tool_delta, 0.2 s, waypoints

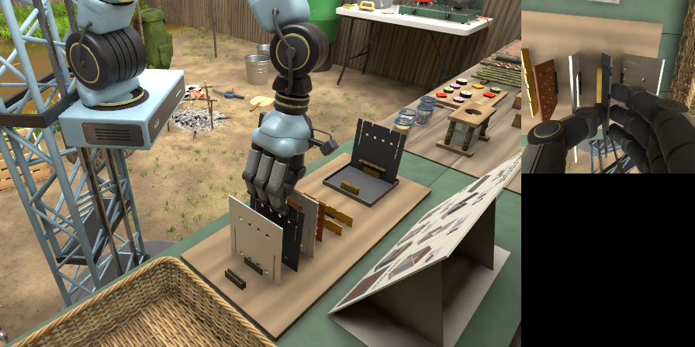R 33 445 596, -12 99 -12, -70 -17 -70, 0, tips 0 -12 175, 30 9 178, 0 10 178, -30 10 178. Camera 610, 0 55 84, 100 -1 0

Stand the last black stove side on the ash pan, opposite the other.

R500501493t500526486i500484493m500487494r500486493
